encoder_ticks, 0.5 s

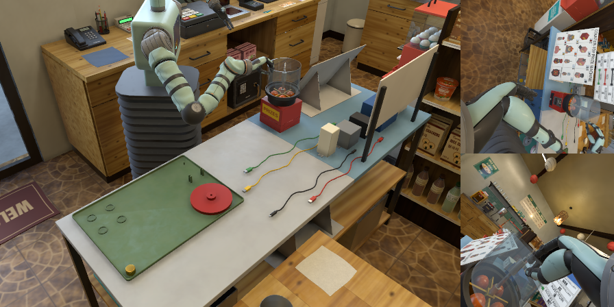R joints 31 48 -38 128 13 -57 74, 494 -107 291, 65 28 -70, 65 28 71, 4, tips 14 29 104, 20 47 106, 6 44 105. L joints -38 71 50 137 132 -67 136, 299 301 374, 36 -93 -8, -39 -23 89, 81, tips 13 10 103, 18 -89 104, 3 -90 105. Torso joints 344. Base. Camera 342 -1691 1063, -1 79 -62, 100 2 1
2405,2597,1614,3508,2195,1396,2885,4,14,29,104,20,47,106,6,44,105,1616,2857,2612,3612,3553,1281,3594,81,13,10,103,18,-89,104,3,-90,105,344,0,0,2048

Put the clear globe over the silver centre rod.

2376,2589,1611,3495,2154,1429,2883,0,17,42,100,20,42,104,5,39,102,1616,2856,2612,3613,3553,1281,3594,81,13,10,103,18,-89,104,3,-89,105,344,0,0,2048
